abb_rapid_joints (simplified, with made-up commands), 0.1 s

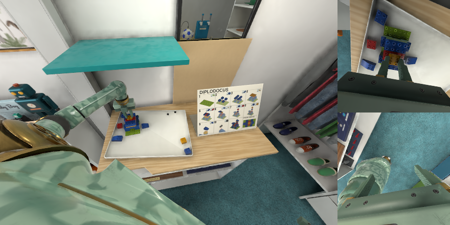R joints -15 -2 19 118 141 123 119, 246 -329 -4, 0 0 -100, 0 -100 0, 110. L joints 12 57 -8 90 94 -111 84, 388 503 106, 1 -1 -100, 69 -73 1, 24. Torso joints 410. Base. Head 31 47. Camera 111 41 647, 58 35 -73, 51 -86 0
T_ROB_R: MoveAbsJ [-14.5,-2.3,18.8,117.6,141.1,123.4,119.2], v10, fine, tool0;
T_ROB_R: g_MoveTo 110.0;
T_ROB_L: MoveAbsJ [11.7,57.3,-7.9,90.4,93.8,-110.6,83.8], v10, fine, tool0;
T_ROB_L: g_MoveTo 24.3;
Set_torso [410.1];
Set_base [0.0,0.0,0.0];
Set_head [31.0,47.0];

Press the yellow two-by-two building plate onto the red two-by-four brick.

T_ROB_L: MoveAbsJ [11.2,56.9,-7.6,90.0,92.8,-109.6,83.2], v40, fine, tool0;
T_ROB_L: g_MoveTo 0.2;
Set_base [0.0,-0.1,0.0];
Set_head [30.8,47.0];
